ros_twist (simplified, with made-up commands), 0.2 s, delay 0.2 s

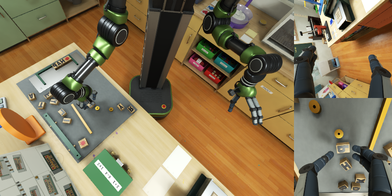R 353 -454 62, 0 -1 -100, 76 -65 1, 46, tips 0 -32 146, 12 31 146, -12 31 147. L 495 295 301, 77 14 -62, -61 -9 -78, 126, tips 0 75 145, 12 -74 147, -12 -74 147. Base. Camera 679 -203 869, -41 10 -91, 2 99 10

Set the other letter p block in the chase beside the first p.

right_twist: {linear: {x: 0.002, y: -0.001, z: -0.037}, angular: {x: 0.00, y: 0.00, z: 0.00}}
right_gripper: {position: 0.046}
right_thumb: {thumb_x: 0.000, thumb_y: 0.000, thumb_z: 0.000}
right_index: {index_x: 0.000, index_y: 0.000, index_z: 0.000}
right_middle: {middle_x: 0.000, middle_y: 0.000, middle_z: 0.000}
left_twist: {linear: {x: 0.000, y: 0.000, z: 0.000}, angular: {x: 0.00, y: 0.00, z: 0.00}}
left_gripper: {position: 0.126}
left_thumb: {thumb_x: 0.000, thumb_y: 0.000, thumb_z: 0.000}
left_index: {index_x: 0.000, index_y: 0.000, index_z: 0.000}
left_middle: {middle_x: 0.000, middle_y: 0.000, middle_z: 0.000}
cmd_vel: {linear: {x: 0.000, y: 0.000}, angular: {z: 0.00}}
